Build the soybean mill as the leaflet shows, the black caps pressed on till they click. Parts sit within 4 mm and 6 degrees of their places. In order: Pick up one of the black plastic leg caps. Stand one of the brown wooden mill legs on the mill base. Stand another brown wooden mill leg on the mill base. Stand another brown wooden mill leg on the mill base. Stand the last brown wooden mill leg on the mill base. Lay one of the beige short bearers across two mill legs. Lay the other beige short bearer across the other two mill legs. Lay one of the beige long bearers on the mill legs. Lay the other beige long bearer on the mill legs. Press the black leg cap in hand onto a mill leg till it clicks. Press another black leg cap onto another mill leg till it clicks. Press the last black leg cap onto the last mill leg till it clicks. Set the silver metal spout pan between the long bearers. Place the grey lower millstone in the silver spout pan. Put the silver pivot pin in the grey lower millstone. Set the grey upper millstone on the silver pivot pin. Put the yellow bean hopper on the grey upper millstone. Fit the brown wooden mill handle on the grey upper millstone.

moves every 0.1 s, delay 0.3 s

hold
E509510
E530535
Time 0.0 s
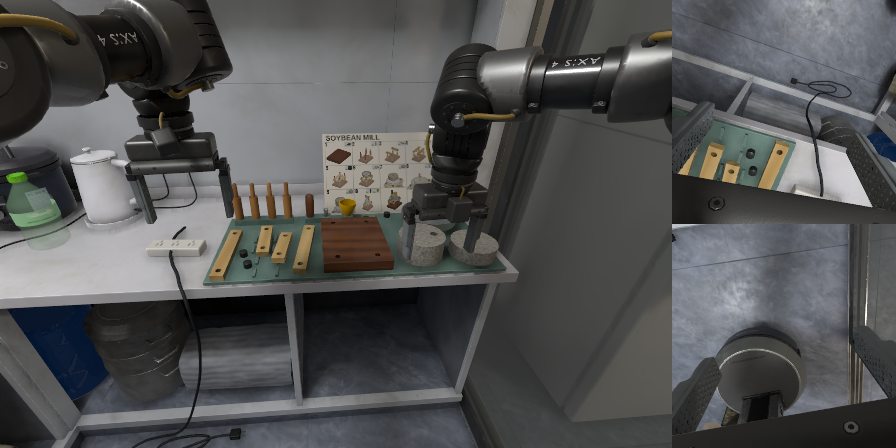C529 R546580367500600500598500518110e584502318 L441558361500600500402500482110e440502297 E490529

E555565
E574587
E574587
E556565
hold
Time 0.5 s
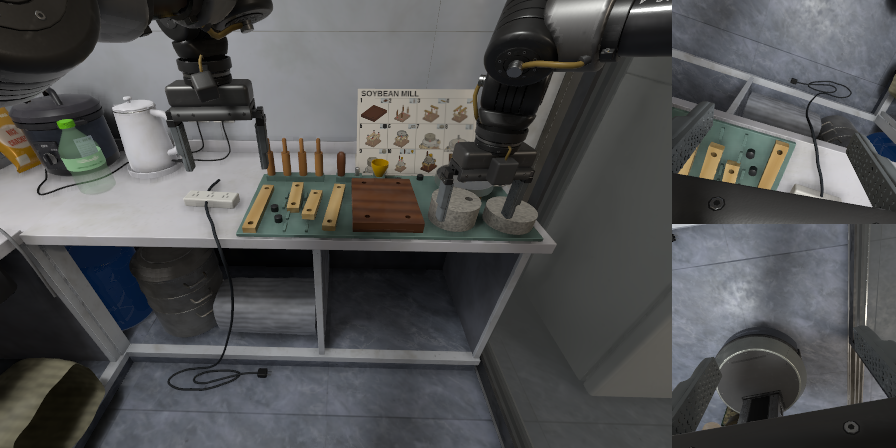C542 R571575358500600500600500499110e600498303 L467554372500600500400500501110e454497309 E501542

hold
hold
hold
hold
hold
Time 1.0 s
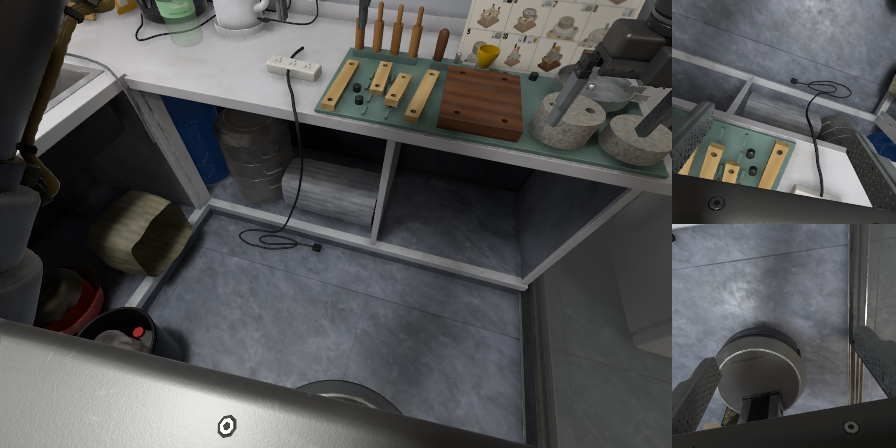C555 R595571345500600500598500480110e612493285 L495549379500600500402500520110e470493320 E512555

hold
R500498500 L500498500
R500492500e500492500 L500492500e500492500
R500484500e500484500 L500484500e499484500
R500477499e500478500 L500477500e500478500
R499472499e499475499 L500472499e500474497
R500471500e498474499 L500471500e498471497
R500473500e499474500 L500473500e498473498
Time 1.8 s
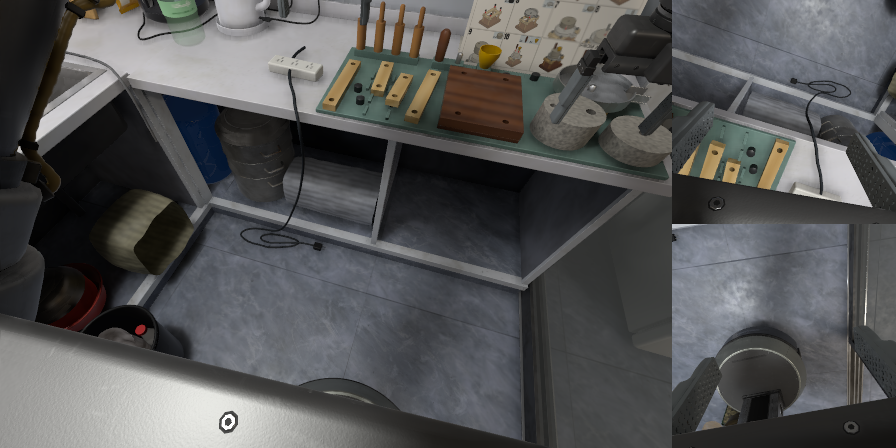C555 R595571345500600500598500480110e612492285 L495549379500600500402500520110e470491320 E512555

R500475500e500476500 L500475500e499475500
R499476500e500476500 L500476500e500476500
R500476500e500476500 L500476500e500477500
R500475500e500476500 L500476500e500477500
R500477500e500476500 L500477500e501478501
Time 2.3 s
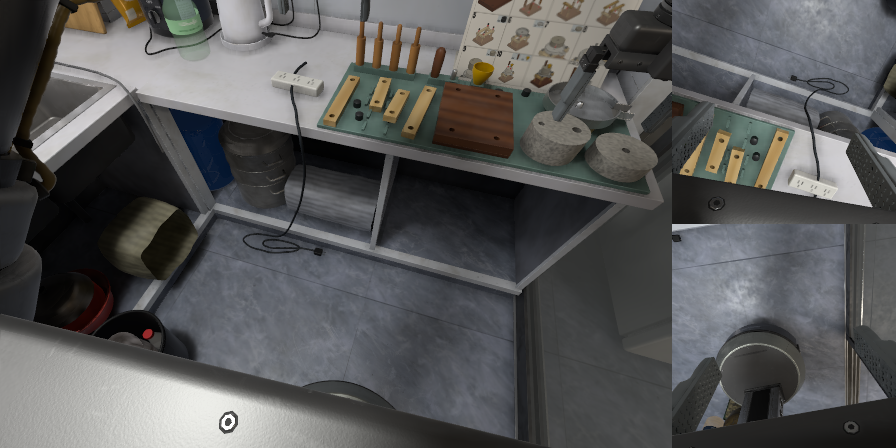C555 R595569345500600500598500480110e612491285 L495548379500600500402500520110e470490319 E512555

R500482500e502479501 L500481500e500481504
R500490500e502486501 L500489500e499488504
R500496500e501495500 Le499496502
hold
hold
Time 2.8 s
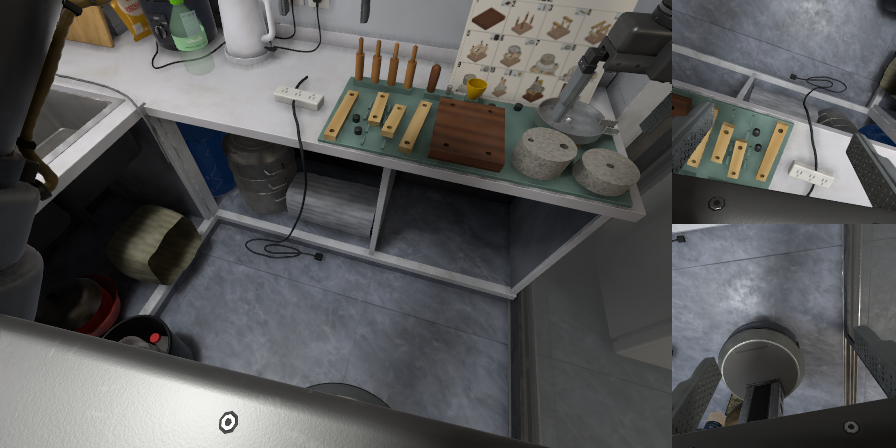C555 R595571345500600500598500480110e612493285 L495549379500600500402500520110e470492320 E512555

hold
hold
hold
B506500500
B518500500
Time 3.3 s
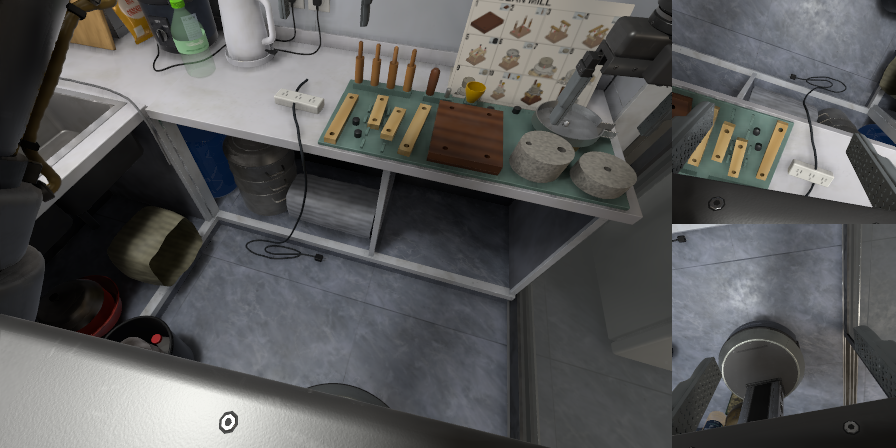C555 R595571345500600500598500480110e612493285 L495549379500600500402500520110e470493320 E512555

B530500500
B541500500
B550500500
B556500500
B559500500
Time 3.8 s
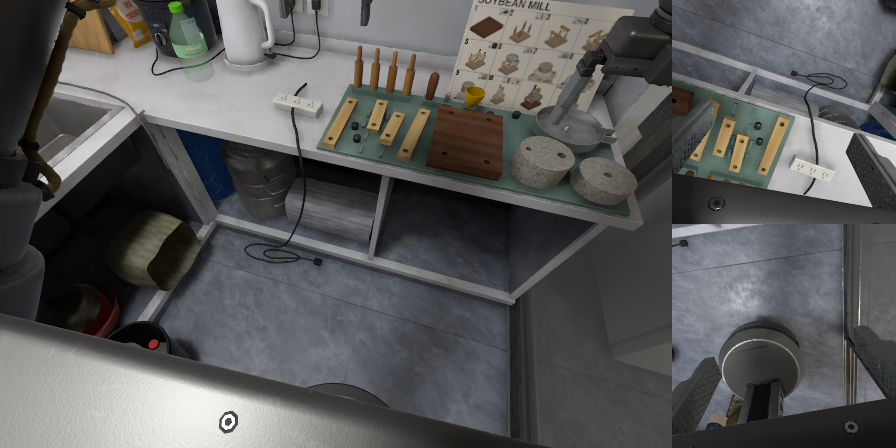C555 R595570346500600500598500480110e613493289 L495549379500600500402500520110e471493324 E512555

B560500500
B559500499
B555500499
B548500500
B538500500
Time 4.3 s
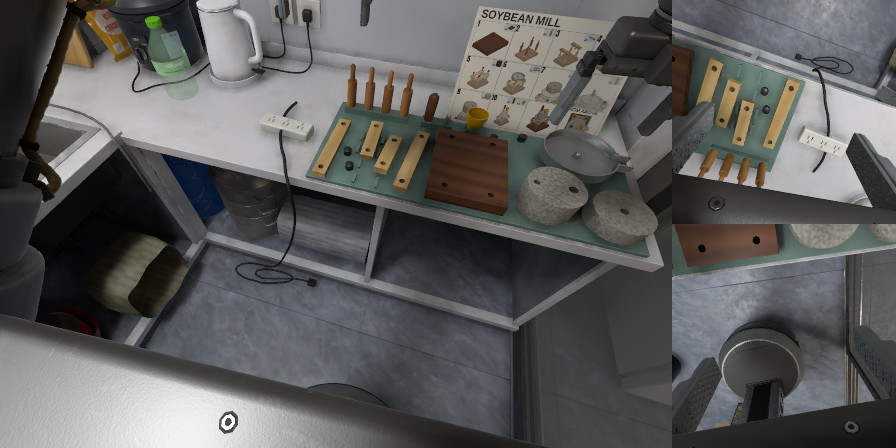C555 R595571345500600500598500480110e613493288 L495549379500600500402500520110e471493323 E512555

B527500500
B514500500
B507500498
B512500491
B525500481
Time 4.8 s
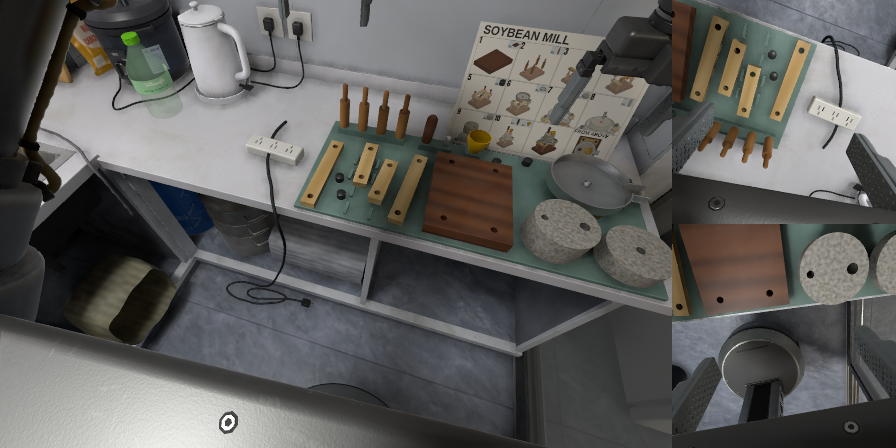C555 R595571345500600500598500480110e612493285 L495550379500600499402500520110e470493319 E512555

B537499472
R504505507 B547498466
L503503504 B555498461
R502500499 B559498459
L501499499 B558498458
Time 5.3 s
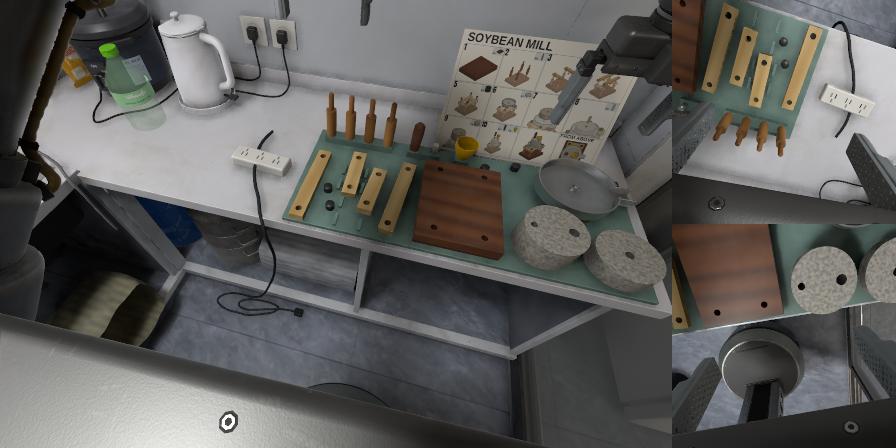C555 R595570345500600500598500480110e614493287 L495549379500600500402500520110e473493324 E512555

B556498458
B550498463
B542498470
B531499479
B518499488
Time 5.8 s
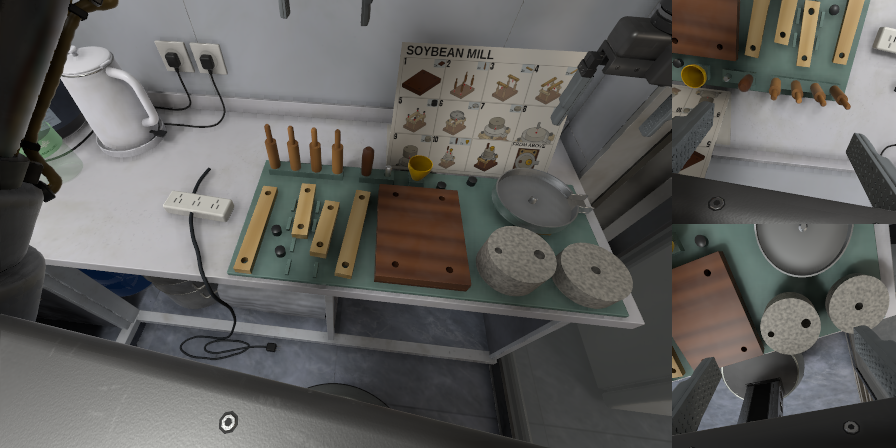C555 R595571345500600500598500480110e614493286 L495550379500600500402500520110e473493322 E512555

R496497497 L496497496
hold
hold
L500500500
hold
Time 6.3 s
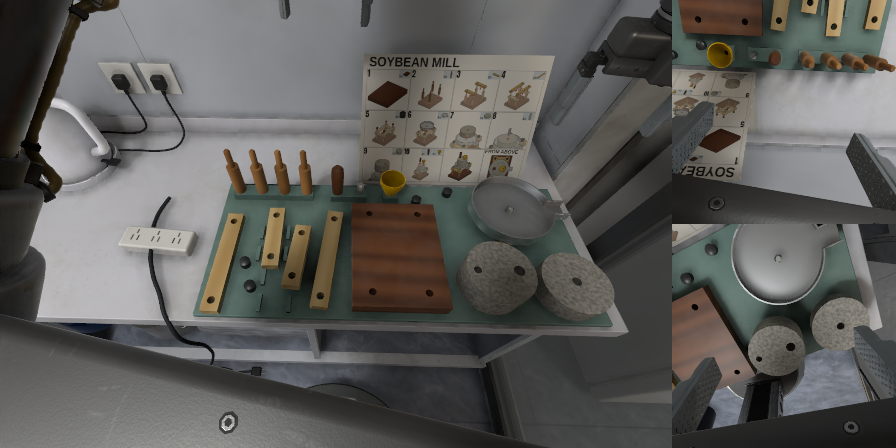C555 R595571345500600500598500480110e612493285 L495550379500600500402500520110e470493319 E512555

hold
hold
hold
R491506504500496500493 B500500500
R483515511500492500481
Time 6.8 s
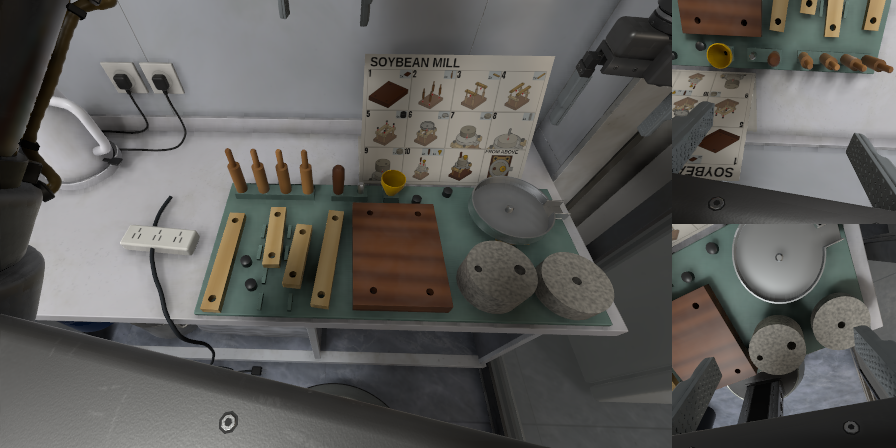C555 R595571345500600500598500480110e612493285 L495550379500600500402500520110e470493320 E512555

R473526518500488500500
R465531522500485500486
R461535522500483500500
R461535522500483500487
R461536523501483500500e469520527
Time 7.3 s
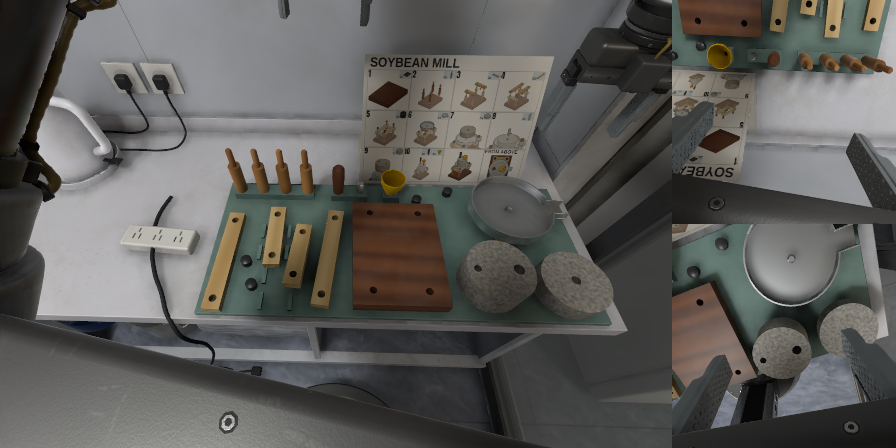C555 R587578350500600500600500492084e606498293 L495549379500600500402500520110e470493320 E512555

R461536523501483500488e466520526
R461536523501482500500e467527526
R462537523500482500487e468533524
R466540521500483500500e468534521
R469544519501483500496e469535519
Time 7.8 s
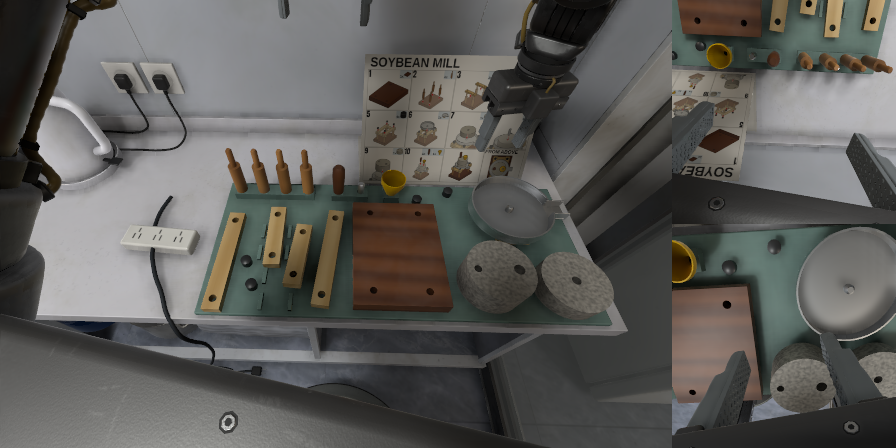C555 R568596361501600500598500521054e590510307 L495550379500600500402500520110e470493320 E512555

R474549515501487500500
R480551512501492500500
R487553508e487546511
R493552505
R497543502
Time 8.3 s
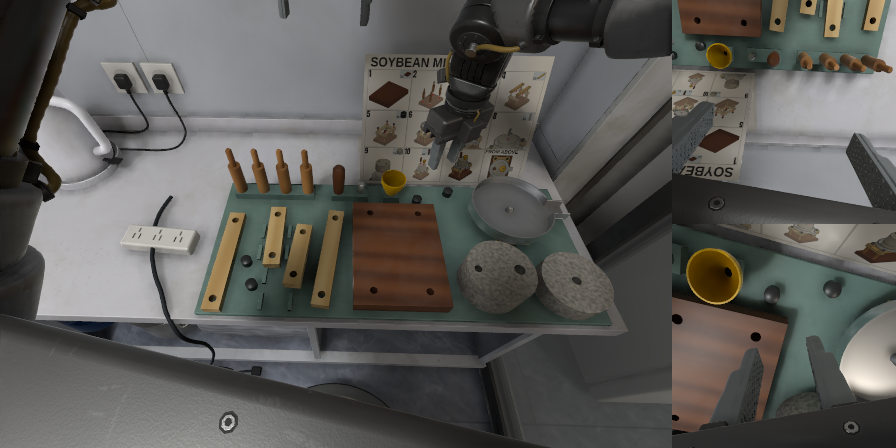C555 R552618370501600500589500547037e575528317 L495549379500600500402500520110e470493320 E512555

R499530501
R500515500500500500500
hold
hold
hold
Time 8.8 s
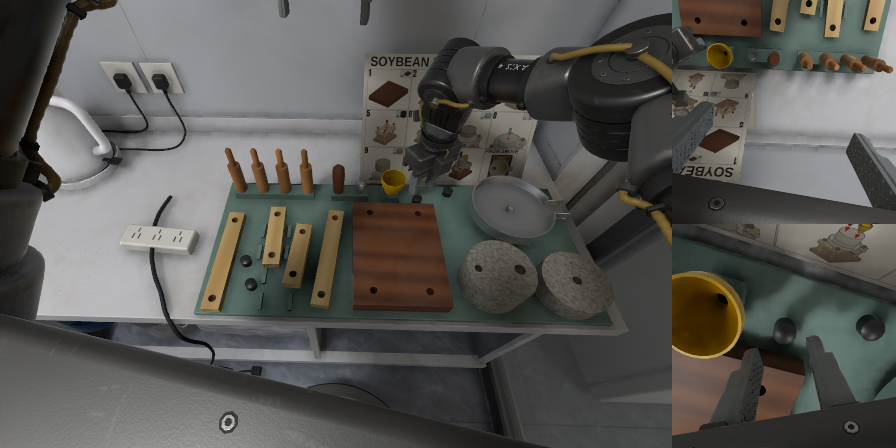C555 R549638372500600500588500548037e571543319 L495549379500600500402500520110e470493320 E512555

R501508501
R501516502
R500521501e497521501
R500518501501500500500e500520499
R500514500 Le500500502
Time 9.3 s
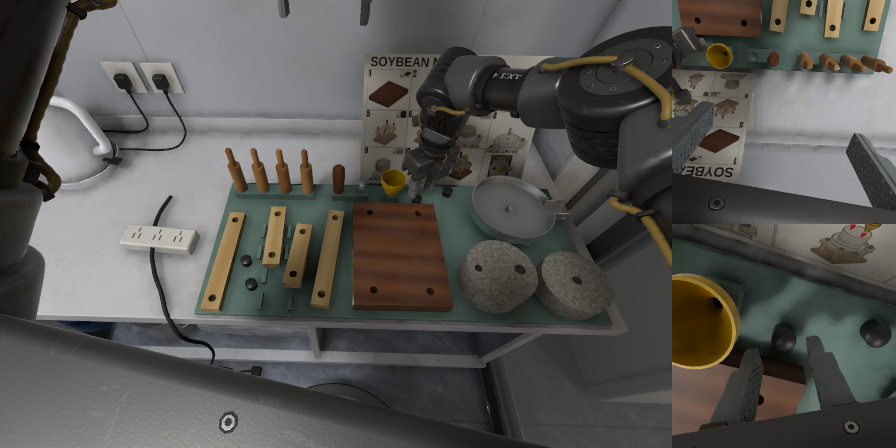C555 R549641373500600500588500548037e570546319 L495549379500600500402500520110e470493320 E512555

R501508500
R500505500
hold
hold
R500499499500500500463
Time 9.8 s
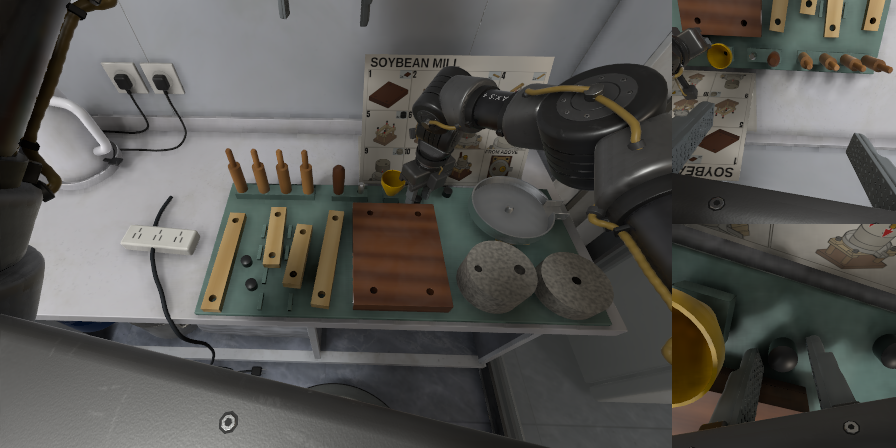C555 R549648373500600501588500548037e570553319 L495550379500600500402500521110e470493320 E512555

hold
hold
hold
hold
R500500500
hold
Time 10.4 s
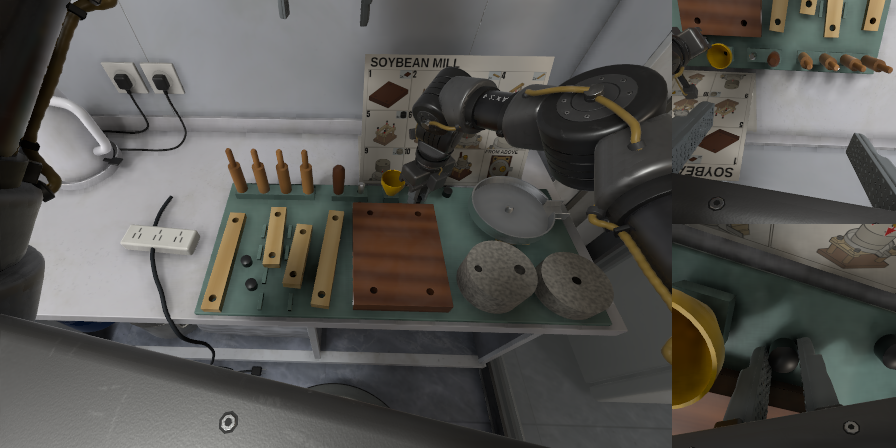C555 R549648373500600501588500548022e570553319 L495549379500600500402500520110e470493320 E512555

hold
R500487500
R500473500500499500500
R503457499500496500500
R506450496499491500500
R513446493500488500500
R521449489500487500500
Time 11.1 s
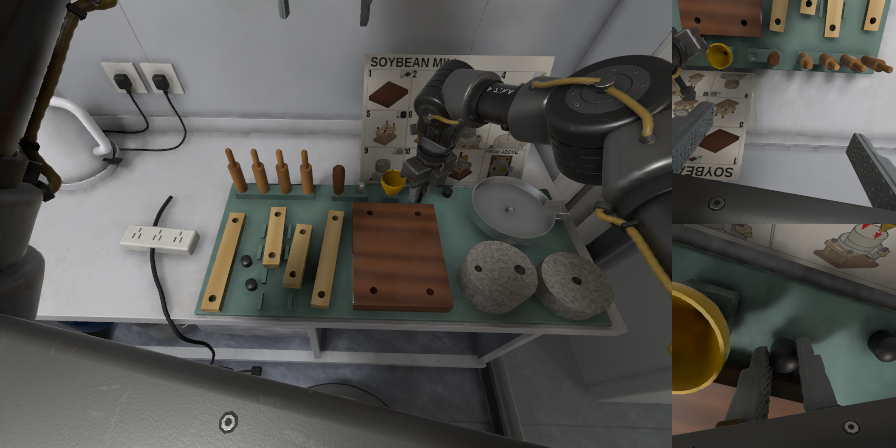C555 R549641373500600501587499549022e573546319 L495550379500600500402500520110e470493320 E512555

R532455484499487500500
R539462481499487500500e540463482
R545470478499487500500e543468479
R547477476499488500500e545474476
R549481475499488500500e544480475
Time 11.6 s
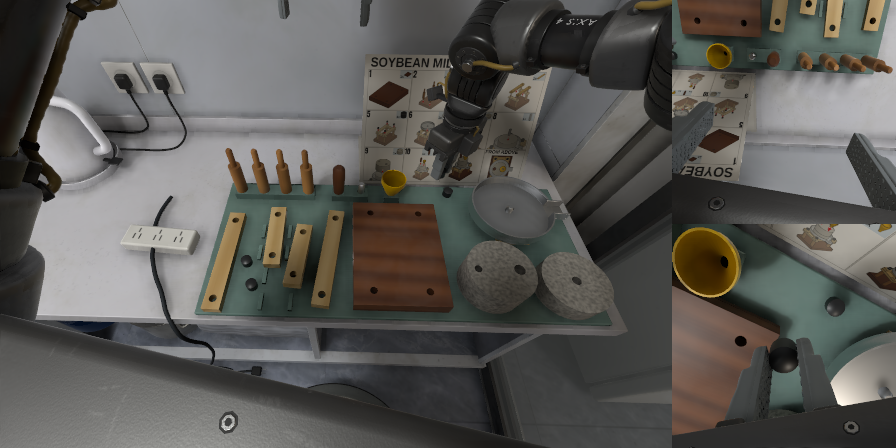C555 R560617368500600501575499566022e588526314 L495549379500600500402500520110e470493320 E512555

R549481476500488500500e542481473
R549482476500489500500e538482472
R546485477500490500500
R533498483499493500500
R519509491499496500500
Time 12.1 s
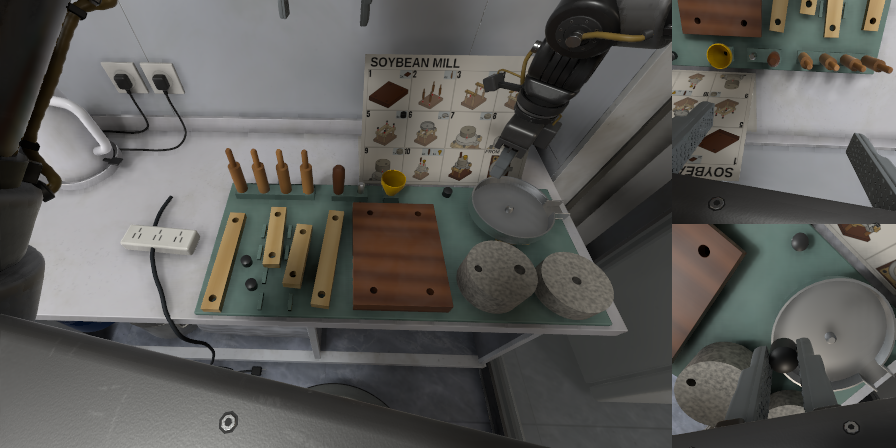C555 R586605355500600501558499582022e610515301 L495549379500600500402500520110e470493320 E512555

R507511497
hold
hold
hold
hold
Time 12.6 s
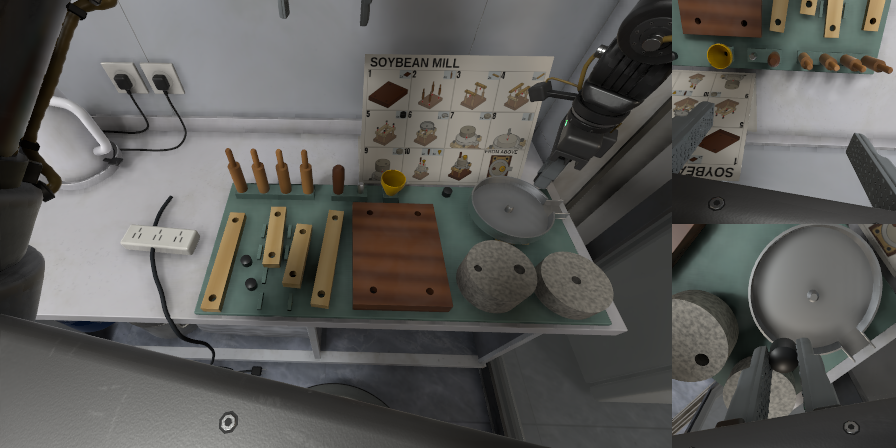C555 R595606351499600500552500585022e617515296 L495550379500600500402500520110e470493320 E512555

hold
L496514500500509499490e474497508
R500500500 L493528500502520498473e449494515
L489541501503531496500e433498518
L488549500504537494460e435506519
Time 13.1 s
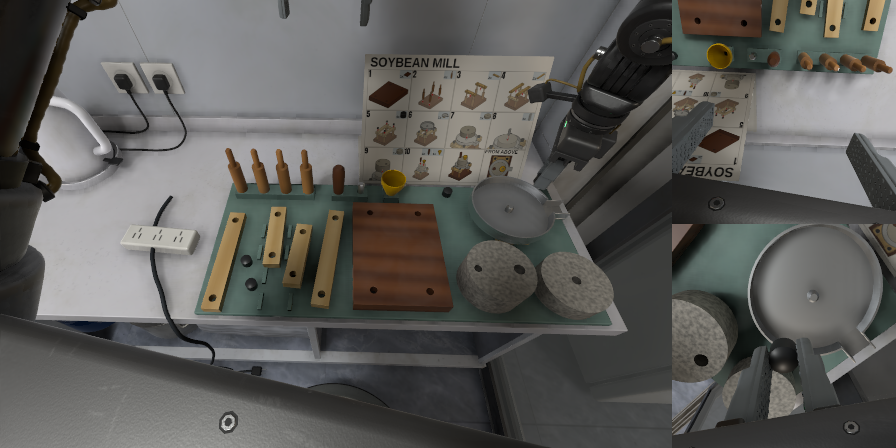C555 R595606351499600500552500585022e617515296 L495550379500600500402500521110e467492321 E512555

L488555498504541493460
L489557498505542493460
L489557498505542494500
L488558498504542494460e464533517
L487557498504541494460e470534516
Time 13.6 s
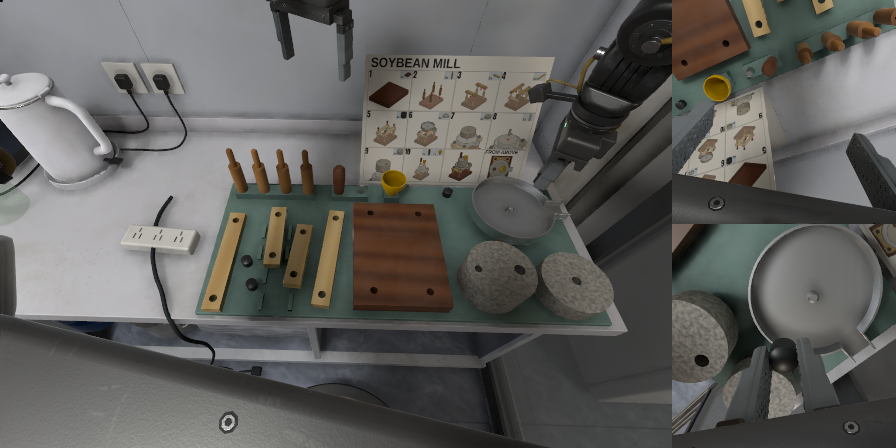C555 R596606351500600500552500585022e617515296 L490573379508600503430504571110e438497330 E512555

L487554498504539495460e473538516
L490543498503528496465
L495531499502517498500
L498515500501507499500
L500505499
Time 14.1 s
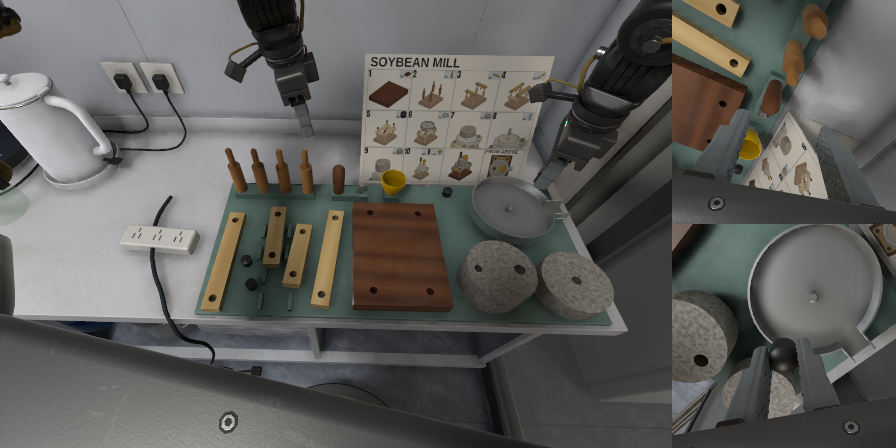C555 R596606351500600500552500585022e617515296 L484600378519598501492501600041e424513338 E512555

hold
hold
hold
L500512501
L501525502
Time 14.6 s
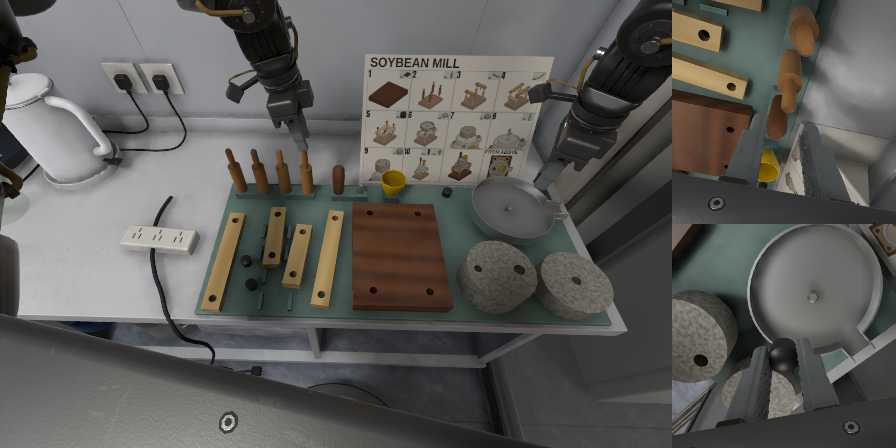C555 R595606351499600500552500585022e617515296 L483606377521598500502500600028e423516339 E512555

L500535502
L500534502e500528508
L500527500e498524506
L500516499
L500506499
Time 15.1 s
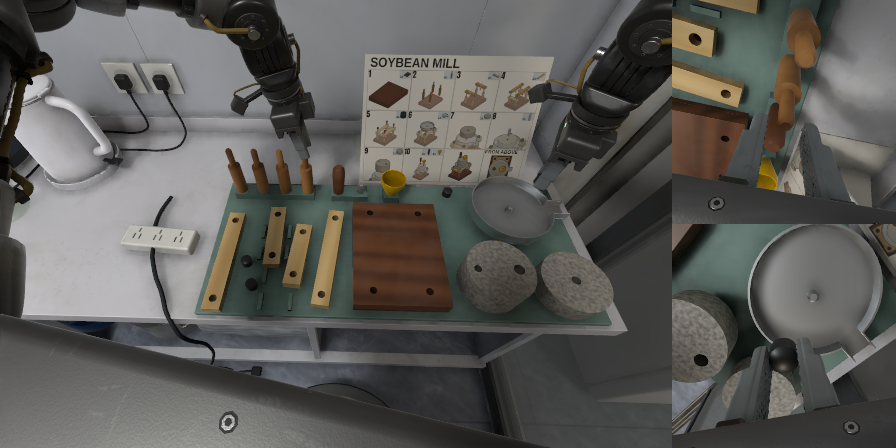C555 R595606351500600500552500585022e617515296 L483616378521598499502500600028e424524342 E512555

hold
hold
L499500500500500500472
hold
L500500500
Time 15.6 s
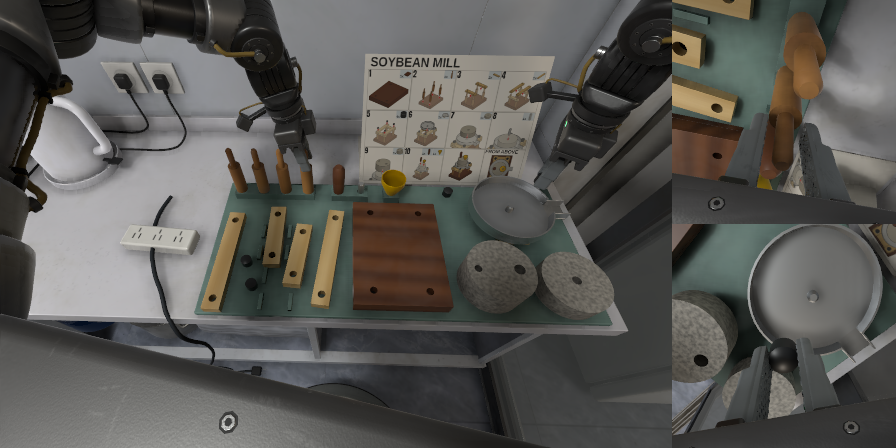C555 R595606351500600500552500585022e617515296 L483622378521598500502500600028e424528343 E512555

hold
hold
hold
hold
hold
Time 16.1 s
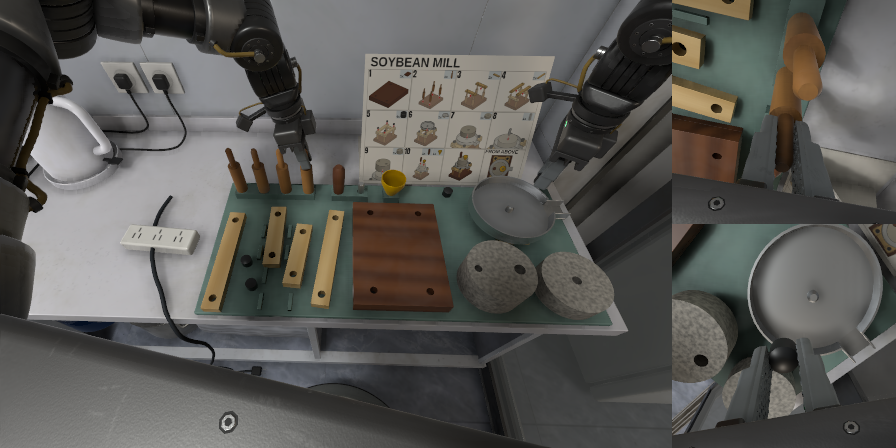C555 R595606351500600500552500585022e617515296 L483622378521598500502500600013e424528342 E512555

L500488500
L500474500
L501458500
L503449498
L510446496
L520450493e515468490
L534462490
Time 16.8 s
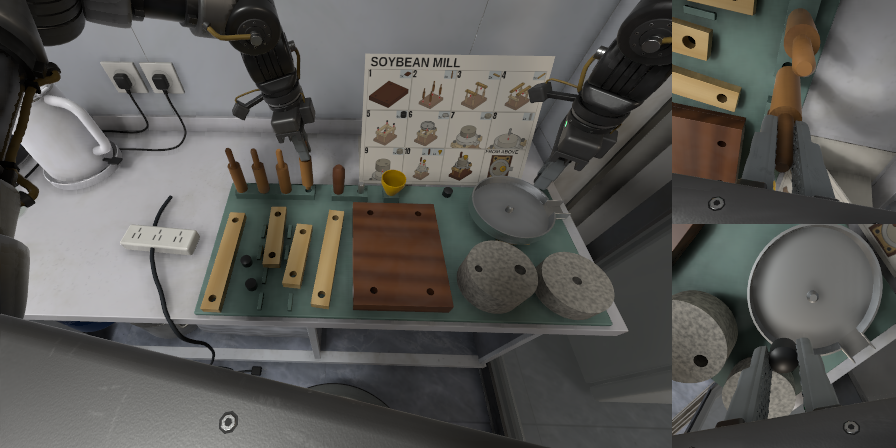C555 R596606351500600500552500585022e617515296 L483610378521598500502500600013e423519340 E512555

L545476486
L551492484
L554502483
L554509483
L554510483e545507499
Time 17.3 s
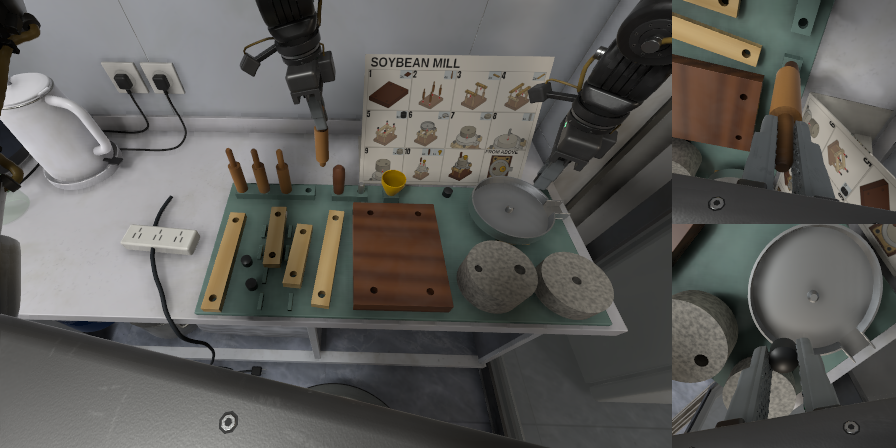C555 R595606351500600500552500585022e617515296 L498591374521598500502500600013e435510338 E512555

L554510483e546507496
L554510482e547508494
L553511483
L551514484
L544524486
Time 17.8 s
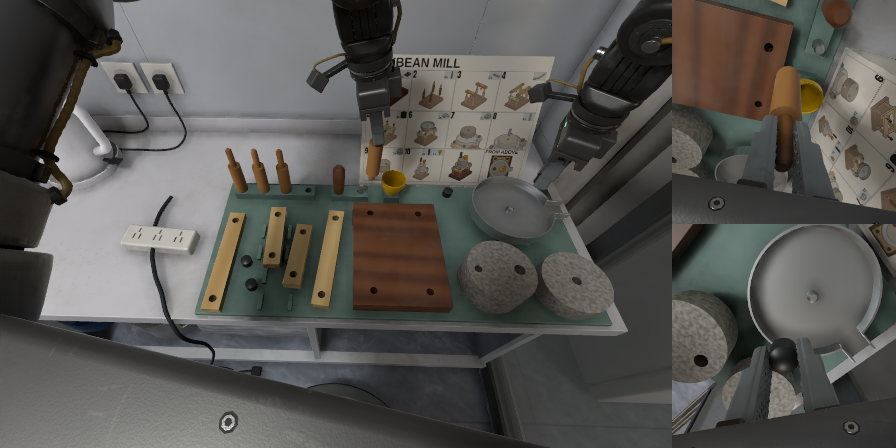C555 R595606351500600500552500585022e617515296 L525596365521598499502500600013e458514337 E512555

L533533489
L519533494
L508526498
L502514499
hold
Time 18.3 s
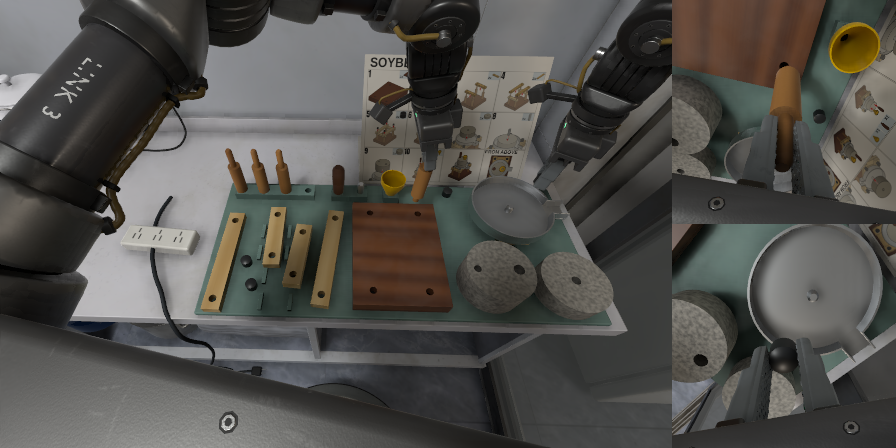C555 R595606351499600500552500585022e617515296 L546607358520598499502500600013e476524334 E512555

hold
hold
hold
L499501501
L499504500
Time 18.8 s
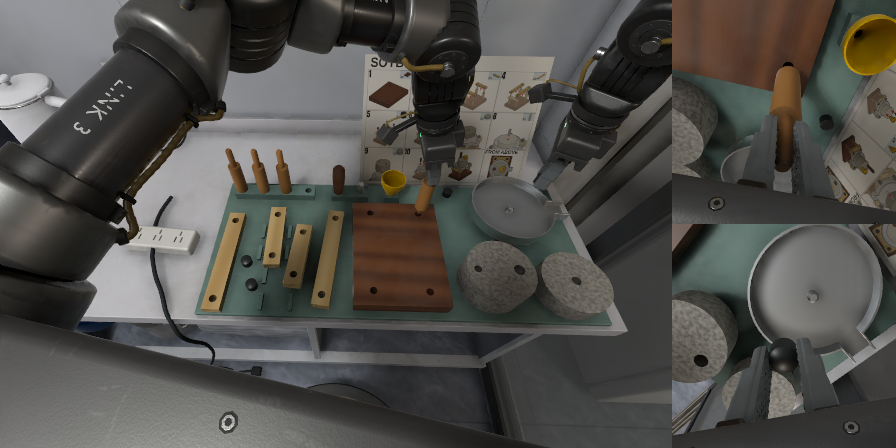C555 R595606351499600500552500585022e617515296 L548612358521598500502500600013e477527334 E512555

L499505500
L499506499
L499506500
L499506500
L500506500
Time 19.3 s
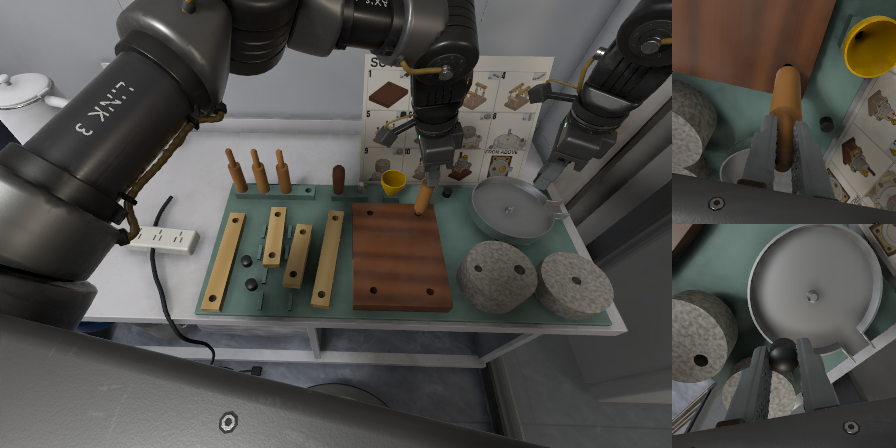C555 R595606351500600500552500585022e617515296 L547614358521598500502500600013e477528335 E512555

L500506500
L500506500
L500506500
L500506500
L500506500
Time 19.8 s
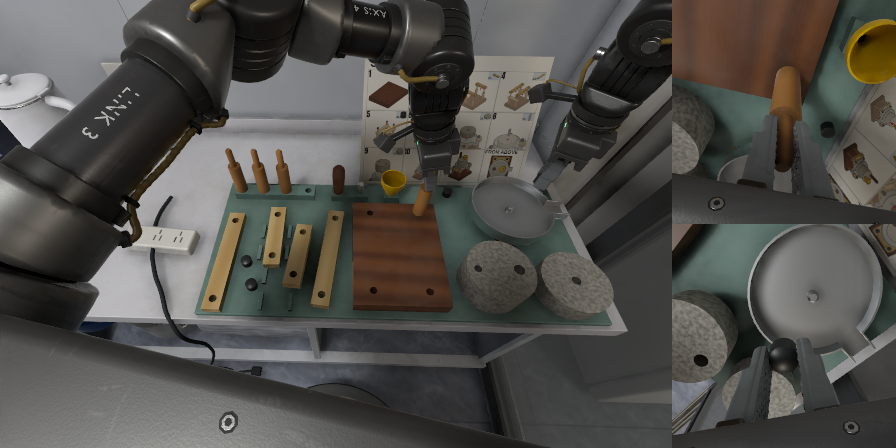C555 R595606351500600500552500585022e617515296 L547617358521598499502500600013e477530335 E512555

L500504500
hold
hold
L500500500
hold
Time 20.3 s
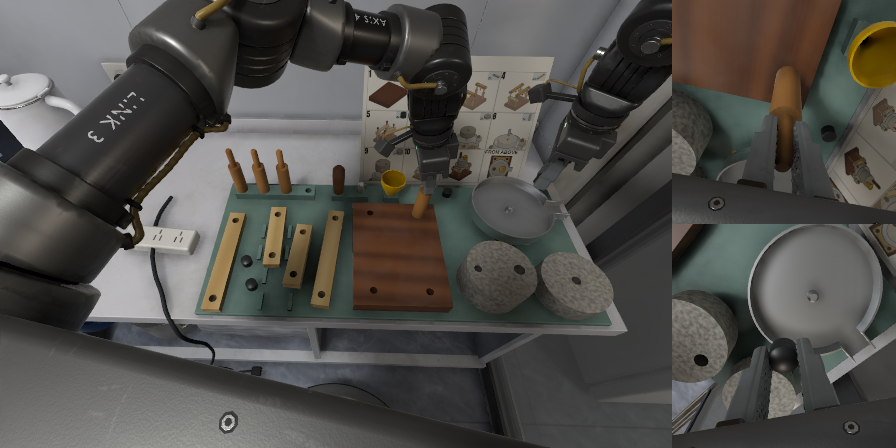C555 R595606351500600500552500585022e617515296 L547619358521598500502500600013e478532335 E512555

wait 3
L500500500500500500513
hold
hold
L500500500
L500495500
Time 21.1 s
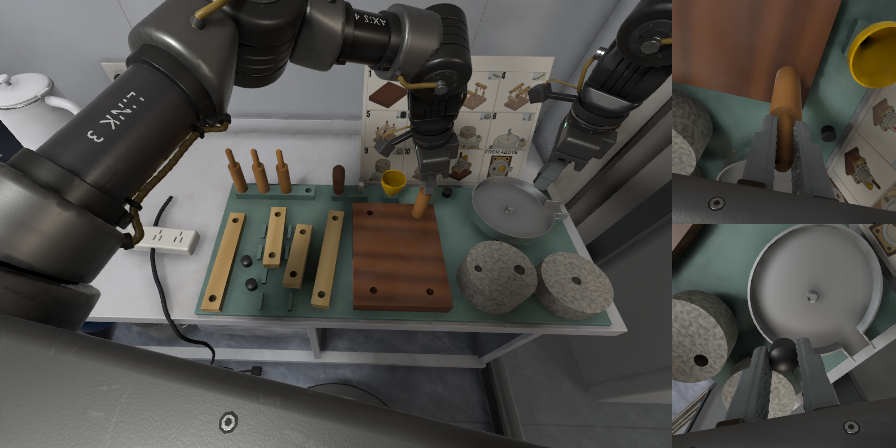C555 R595606351500600500552500585022e617515296 L547619358521598499502500600025e478532335 E512555

L500484500
L499470500
L497456500
L489451502
L474456506
